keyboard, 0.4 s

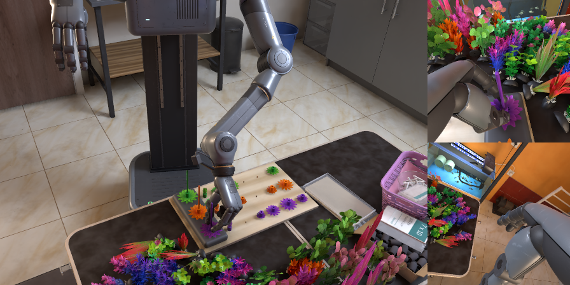R -291 414 883, 0 100 0, 15 0 -99, 96, tips 17 -13 122, 29 106 123, 6 107 125, -18 107 121. L 23 871 791, -41 89 -22, -68 -14 72, 4, tips 17 -32 124, 25 -60 126, 6 -44 68, -13 -41 61. Camera 929, 2 60 80, 100 -3 0

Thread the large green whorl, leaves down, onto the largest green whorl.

L> d5 r2 w3 z3 index 0 -2 0
